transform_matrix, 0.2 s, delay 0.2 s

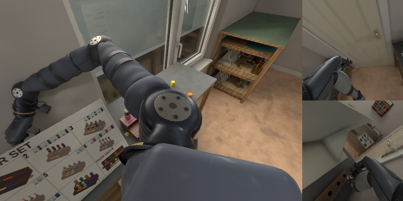R 576 -207 122, 0 0 -100, 20 98 0, 10, tips 14 32 125, 24 57 126, 5 58 125, -9 40 59, -21 40 53. L 440 321 475, 0 0 -100, -100 0 0, 96, tips 15 12 123, 21 -106 124, 4 -106 125, -13 -107 122, -28 -104 102. Base. Head -77 46. Camera 68 -78 623, 16 -68 -72, -97 -22 0
right matrix: -0.981 0.196 0.004 0.576 0.196 0.981 -0.002 -0.207 -0.004 -0.001 -1.000 0.122; gripper: 0.010; thumb: 0.014 0.032 0.125; index: 0.024 0.057 0.126; middle: 0.005 0.058 0.125; ring: -0.009 0.040 0.059; little: -0.021 0.040 0.053
left matrix: 0.000 -1.000 -0.001 0.440 -1.000 0.000 -0.001 0.321 0.001 0.001 -1.000 0.475; gripper: 0.096; thumb: 0.015 0.012 0.123; index: 0.021 -0.106 0.124; middle: 0.004 -0.106 0.125; ring: -0.013 -0.107 0.122; little: -0.028 -0.104 0.102
base: 0.000 0.000 0.000
head: -1.345 0.804

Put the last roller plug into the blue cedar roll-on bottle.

right matrix: -0.977 0.212 -0.004 0.529 0.212 0.977 0.004 -0.284 0.005 0.003 -1.000 0.163; gripper: 0.000; thumb: 0.018 0.054 0.117; index: 0.021 0.044 0.122; middle: 0.005 0.049 0.121; ring: -0.010 0.042 0.056; little: -0.021 0.041 0.052
left matrix: 0.000 -1.000 -0.001 0.440 -1.000 0.000 0.000 0.320 0.000 0.001 -1.000 0.475
head: -1.344 0.804
